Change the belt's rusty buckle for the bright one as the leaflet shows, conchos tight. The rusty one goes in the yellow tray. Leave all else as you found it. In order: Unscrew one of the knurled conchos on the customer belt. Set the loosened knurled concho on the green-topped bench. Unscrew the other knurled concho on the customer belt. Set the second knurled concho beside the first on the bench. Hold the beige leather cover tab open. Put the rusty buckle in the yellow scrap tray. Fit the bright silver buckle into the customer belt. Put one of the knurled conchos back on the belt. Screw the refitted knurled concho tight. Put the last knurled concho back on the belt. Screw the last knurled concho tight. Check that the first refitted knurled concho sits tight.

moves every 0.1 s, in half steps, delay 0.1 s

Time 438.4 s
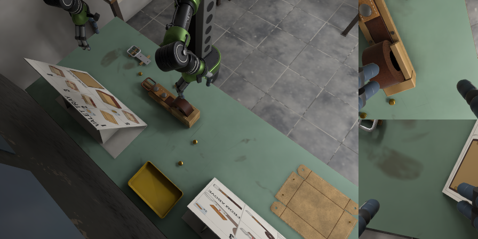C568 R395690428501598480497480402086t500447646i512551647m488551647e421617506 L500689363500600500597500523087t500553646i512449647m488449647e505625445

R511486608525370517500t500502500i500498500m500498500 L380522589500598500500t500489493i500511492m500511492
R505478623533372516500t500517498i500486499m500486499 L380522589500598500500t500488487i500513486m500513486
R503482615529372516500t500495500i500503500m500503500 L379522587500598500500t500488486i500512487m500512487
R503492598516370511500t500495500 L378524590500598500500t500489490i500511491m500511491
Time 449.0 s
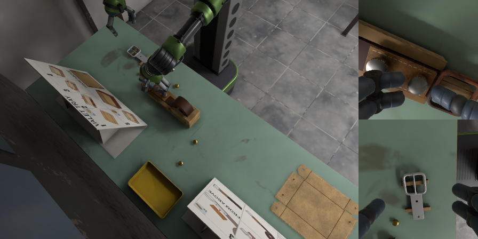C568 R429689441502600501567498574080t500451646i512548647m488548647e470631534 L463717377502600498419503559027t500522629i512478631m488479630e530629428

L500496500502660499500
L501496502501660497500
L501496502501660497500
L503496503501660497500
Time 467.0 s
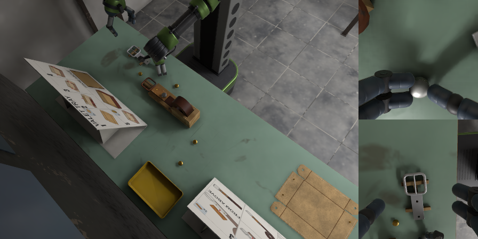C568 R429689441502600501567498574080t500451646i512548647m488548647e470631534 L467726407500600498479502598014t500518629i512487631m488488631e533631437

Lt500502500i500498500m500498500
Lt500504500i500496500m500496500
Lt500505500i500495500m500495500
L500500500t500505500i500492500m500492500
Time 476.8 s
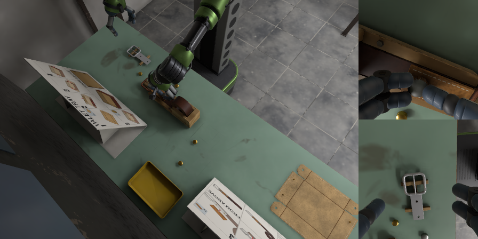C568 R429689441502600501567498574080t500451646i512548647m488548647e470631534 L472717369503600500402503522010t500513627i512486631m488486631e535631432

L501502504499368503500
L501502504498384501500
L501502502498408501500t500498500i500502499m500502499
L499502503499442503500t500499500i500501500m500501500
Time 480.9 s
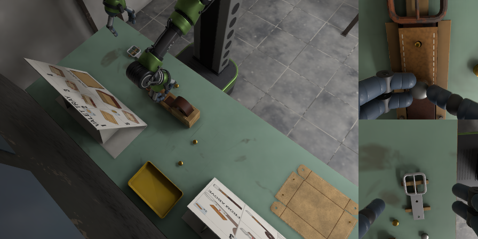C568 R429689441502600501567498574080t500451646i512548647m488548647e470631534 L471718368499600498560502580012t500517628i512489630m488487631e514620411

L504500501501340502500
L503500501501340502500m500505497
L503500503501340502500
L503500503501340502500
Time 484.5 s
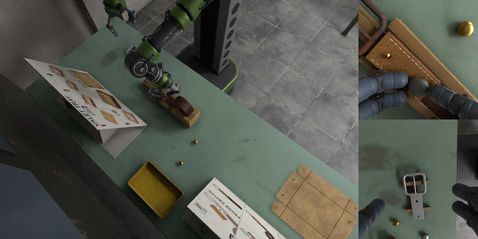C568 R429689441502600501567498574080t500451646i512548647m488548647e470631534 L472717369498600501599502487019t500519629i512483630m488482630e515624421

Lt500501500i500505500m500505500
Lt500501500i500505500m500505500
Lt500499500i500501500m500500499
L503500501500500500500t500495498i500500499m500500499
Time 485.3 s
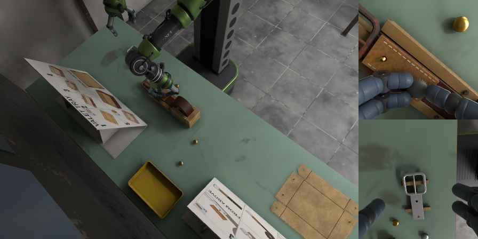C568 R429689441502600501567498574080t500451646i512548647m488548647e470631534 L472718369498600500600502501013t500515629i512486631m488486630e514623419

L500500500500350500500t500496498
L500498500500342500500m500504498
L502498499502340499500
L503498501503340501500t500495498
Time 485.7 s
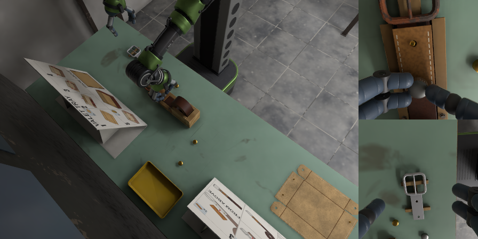C568 R429689441502600501567498574080t500451646i512548647m488548647e470631534 L472718369499600497565503576013t500516629i512486630m488486630e513620412

L503498501503340501500
L503500501501340502500
L503500501501338502500
L503500501501338502500
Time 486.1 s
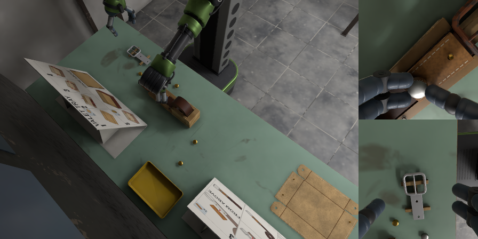C568 R429689441502600501567498574080t500451646i512548647m488548647e470631534 L472718369501600497483503598013t500516629i512486630m488486630e522624415

L503500501501338502500
L503500501501338502500
L503500501499340503500
L503500503499340503500
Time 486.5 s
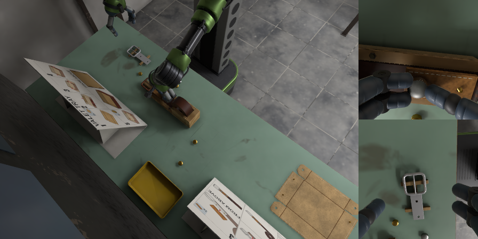C568 R429689441502600501567498574080t500451646i512548647m488548647e470631534 L472718368503600499412503548013t500516629i512486630m488486630e532629426

L501500504499344503500
L501500504499356503500
L499500503497372503500
L501500502497386503500i500504498
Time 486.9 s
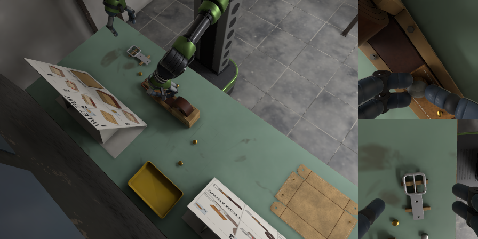C568 R429689441502600501567498574080t500451646i512548647m488548647e470631534 L472717369503600502405504469013t500516629i512486630m488486630e538631436

L499500503495414504500t500498499i500502499m500502499
Lt500501500i500499500m500499500
L499496503496498501500t500502500i500498500m500498500
L501492502498544501500t500503500i500497500m500497500
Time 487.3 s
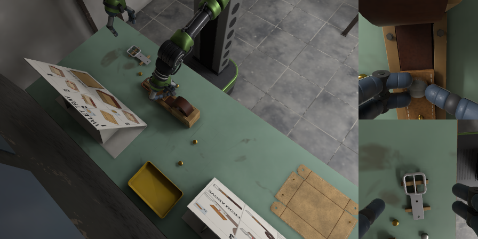C568 R429689441502600501567498574080t500451646i512548647m488548647e470631534 L472717369501600501422502438015t500517629i512485631m488485630e540632439

L501486502500578500500t500504500i500496500m500496500
L499484503500606500500t500505500i500495500m500494500
L493482504500628500500i500496500
L491488505501646502500t500502501i500497500
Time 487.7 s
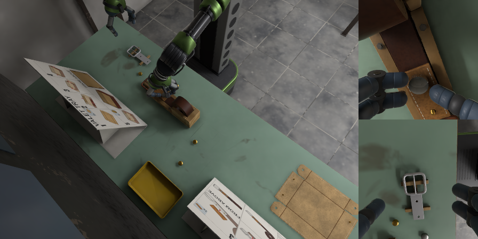C568 R429689441502600501567498574080t500451646i512548647m488548647e470631534 L472716369503600500401503484025t500522629i512480631m488480630e538631436

L492490503501654502500
L496494501501656502500
L498496501503656501500
L501498502503656501500
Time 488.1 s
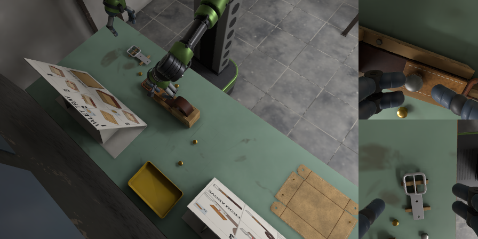C568 R429689441502600501567498574080t500451646i512548647m488548647e470631534 L471715369502600497423503564027t500522630i512479631m488479630e531629426

L501498502502656499500
L503498503501656497500
L503496501501656497500
L503496501501656496500
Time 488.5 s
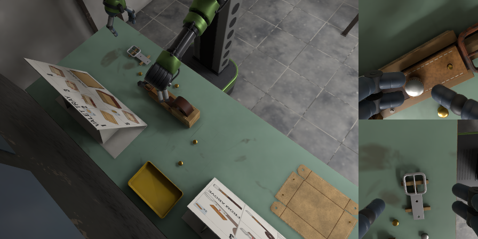C568 R429689441502600501567498574080t500451646i512548647m488548647e470631534 L471715369499600497499503600027t500522630i512479631m488479630e521624416

L503496501501656496500
L504502501501656496500
L508510497501656496500
L509516497499656496500
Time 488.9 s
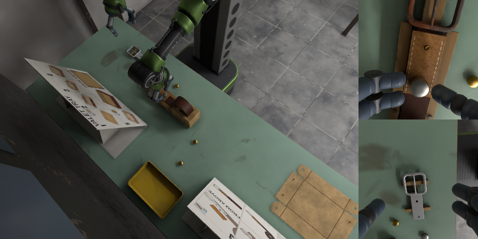C568 R429689441502600501567498574080t500451646i512548647m488548647e470631534 L471715369497600499576503565027t500522630i512479631m488478630e514621414

L508514497499656498500t500499500i500501500m500501500
L506508498499626498500t500495500i500505500m500505500
L504504501499580496500t500495500
L502500499t500495500i500505500m500505500
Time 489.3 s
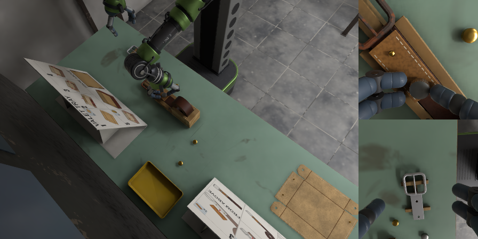C568 R429689441502600501567498574080t500451646i512548647m488548647e470631534 L472717369498600501600502498020t500519630i512482631m488482630e514623419

Lt500501500i500505500m500505500
L500500500498502501500i500505500m500505500
Lt500502500i500505500m500505500
Li500505500m500505500
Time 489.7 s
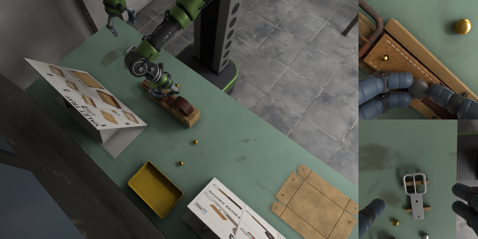C568 R429689441502600501567498574080t500451646i512548647m488548647e470631534 L472718369499600501600501493016t500520630i512487631m488487631e514623420

L503498501t500498499i500500499m500500499
L503498501500492500500t500496498i500501499m500501499
L503498501500456500500t500493497i500502498m500502498
L500498500500414500500t500495498
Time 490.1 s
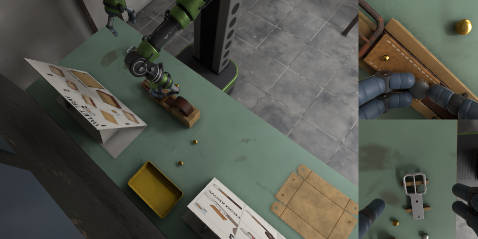C568 R429689441502600501567498574080t500451646i512548647m488548647e470631534 L472718369498600500600502498014t500518629i512488630m488487631e514623419

L500498500500378500500
L500498500500364500500t500497499
L501498502500358500500
L501498502500358500500
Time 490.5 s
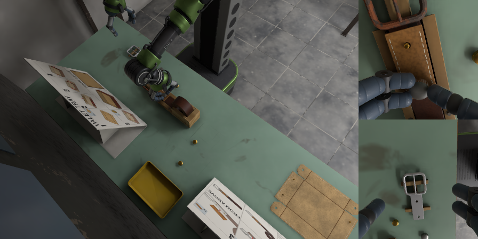C568 R429689441502600501567498574080t500451646i512548647m488548647e470631534 L472718368498600498578502563013t500518629i512488630m488487630e512620412

L503498501502358499500i500502499
L503498501503358501500
L503498501503358501500
L503498501501356502500
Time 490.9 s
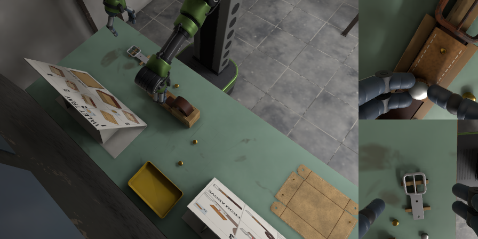C568 R429689441502600501567498574080t500451646i512548647m488548647e470631534 L472718368500600498509502600013t500518629i512488630m488487631e518622412

L503498501500356500500
L503498503500358500500
L503498503501358502500
L501498504499358503500
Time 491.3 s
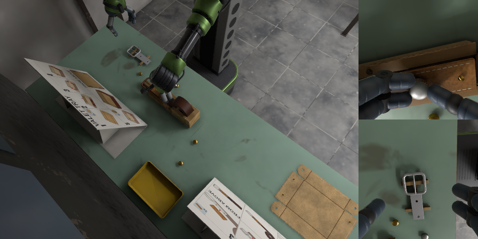C568 R429689441502600501567498574080t500451646i512548647m488548647e470631534 L472718368502600499435503576013t500518629i512488630m488487631e528627421

L501498504499358503500
L501498504499358503500
L501500504499362503500
L503500503498366501500
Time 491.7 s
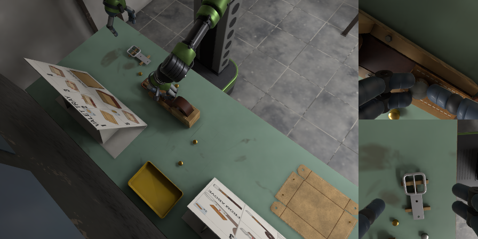C568 R429689441502600501567498574080t500451646i512548647m488548647e470631534 L472717368502600501400502507013t500518629i512488630m488487631e536631432

L501500502498376501500
L501500502496386501500
L498498501496412501500
L498496501496446501500
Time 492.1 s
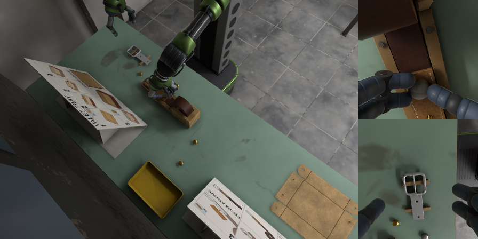C568 R429689441502600501567498574080t500451646i512548647m488548647e470631534 L472718369502600502414503449013t500518629i512488630m488487630e539632438

L498490501498474501500
L500484500
L501484502
hold
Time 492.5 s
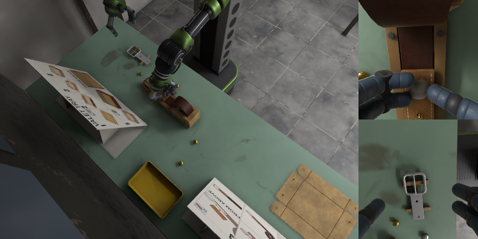C568 R429689441502600501567498574080t500451646i512548647m488548647e470631534 L472716368501600501424502435013t500518629i512488630m488487631e540632440

hold
hold
L503496501500502500500
L503490509500514500500
L505482521500534500500
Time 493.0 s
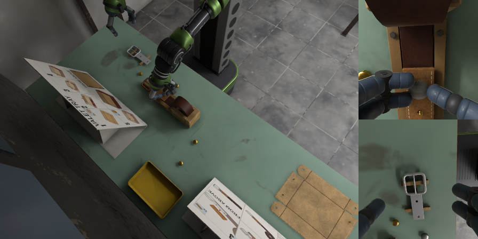C568 R429689441502600501567498574080t500451646i512548647m488548647e470631534 L472715369501600501423502436013t500518629i512488630m488487631e540632440

L512478553500566500500
L519480587500596500500
L522486615500618500500
L523498630501630502500
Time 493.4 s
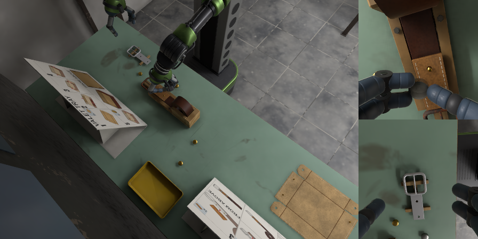C568 R429689441502600501567498574080t500451646i512548647m488548647e470631534 L474713375502600501408503460013t500518629i512488630m488487631e544632444

L520522616501636502500
L516546592503636501500t500498500m500504498
L508564556503620501500
L503572528503600501500
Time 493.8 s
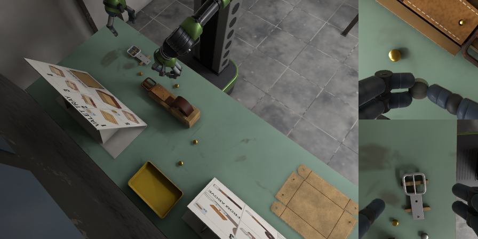C568 R429689441502600501567498574080t500451646i512548647m488548647e470631534 L477716395502600498409503540014t500518630i512488630m488487631e547632448

L499560511503566501500
L501540504503538501500t500498499i500501499m500503498
Lt500499500i500501500m500501500
L503506503502504499500t500501500i500499500m500499500
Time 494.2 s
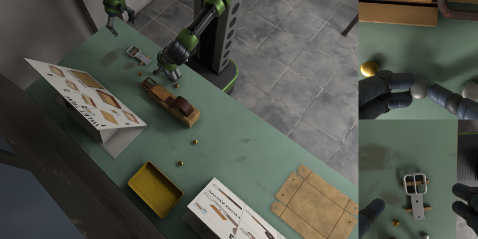C568 R428689441502600501567498574080t500451646i512548647m488548647e470631534 L477725397501600498430502571014t500518630i512488630m488487630e542632442

Lt500502500i500498500m500498500
Lt500504500i500496500m500496500
Lt500505500i500495500m500495500
Lt500507500i500491500m500492500
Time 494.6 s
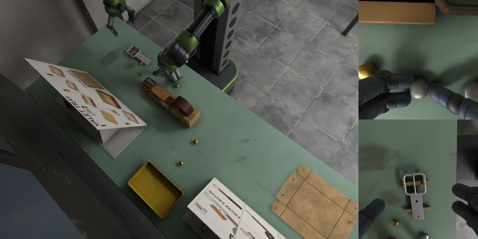C568 R429689441502600501567498574080t500451646i512548647m488548647e470631534 L478726397501600499430501572019t500521630i512485630m488484631e542632442

Lt500506500
Lt500505499
L501492502
L501476502t500501500
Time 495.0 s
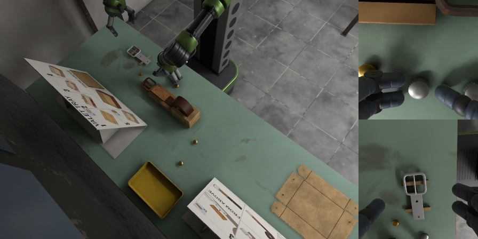C568 R429689441502600501567498574080t500451646i512548647m488548647e470631534 L478726397501600499430501571033t500527629i512478631m488478631e542632442

L499452498498506501500t500497500
L497430491498518501500t500496500
L492426477500542500500t500503500i500493500m500493500
L484440459499574498500
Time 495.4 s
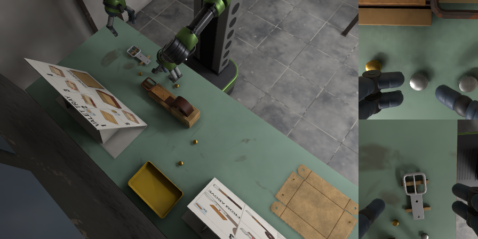C568 R429689441502600501567498574080t500451646i512548647m488548647e470631534 L477718396501600498434502575031t500525629i512477631m488477631e543632443

L476462441499604498500
L469482428499628498500i500498500
L468492422499640498500
L467496420501644497500
